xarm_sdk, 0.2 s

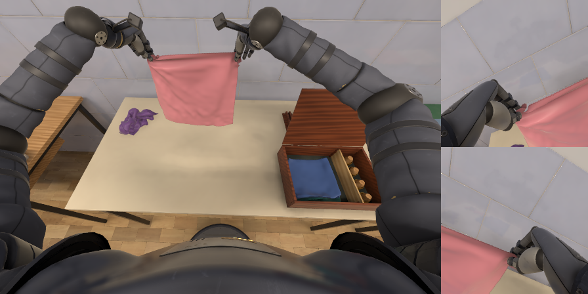R 694 -59 418, 35 19 -92, 94 -10 34, 0, tips 14 38 125, 20 49 125, 5 49 126, -13 47 121, -28 49 109. L 699 250 417, 34 -20 -92, -94 -5 -34, 0, tips 14 -35 124, 19 -50 125, 2 -47 125, -12 -47 122, -28 -49 109. Base. Head 0 57. Camera 120 0 707, 54 0 -84, 0 -100 0
right.set_servo_cartesian([693.6, -58.8, 417.5, 159.9, -12.2, 88.6])
right.set_gripper_position(0)
right.move_thumb(14.4, 38.4, 125.0)
right.move_index(20.4, 49.1, 125.2)
right.move_middle(4.6, 48.9, 126.3)
right.move_ring(-12.7, 47.3, 121.1)
right.move_little(-27.9, 48.5, 109.4)
left.set_servo_cartesian([699.3, 250.1, 417.3, -159.8, -12.1, -91.2])
left.set_gripper_position(0)
left.move_thumb(13.6, -35.3, 124.0)
left.move_index(19.4, -49.7, 125.4)
left.move_middle(2.2, -47.4, 125.3)
left.move_ring(-12.3, -47.2, 121.6)
left.move_little(-28.0, -49.4, 109.0)
base.move(0.0, 0.0, 0.0)
head.move(0.0, 57.2)

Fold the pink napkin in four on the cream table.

right.set_servo_cartesian([693.6, -59.0, 417.7, 159.9, -12.2, 88.6])
right.set_gripper_position(1)
right.move_thumb(18.9, 69.2, 110.5)
right.move_index(19.2, 31.7, 117.4)
right.move_middle(5.0, 38.9, 121.3)
right.move_ring(-12.7, 47.8, 121.1)
right.move_little(-27.8, 49.2, 109.4)
left.set_servo_cartesian([699.3, 250.3, 417.6, -159.8, -12.0, -91.3])
left.move_thumb(17.8, -63.6, 111.9)
left.move_index(19.4, -34.2, 118.2)
left.move_middle(4.5, -38.9, 120.5)
left.move_little(-27.9, -49.4, 109.0)
